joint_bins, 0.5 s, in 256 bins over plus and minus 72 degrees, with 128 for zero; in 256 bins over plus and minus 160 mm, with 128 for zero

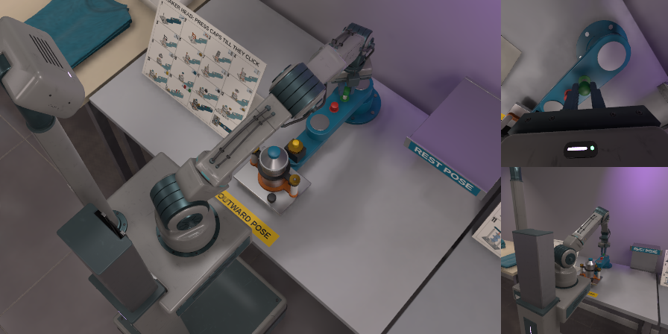R joints 20 50 29 79 -26 58 -37, 668 -37 154, 0 0 -100, 77 -64 0, 21. Torso joints 565. Base. Camera -212 -521 1555, 32 33 -89, 68 -73 -3

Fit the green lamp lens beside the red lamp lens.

128 129 127 128 128 126 128 0 128 128 128 128
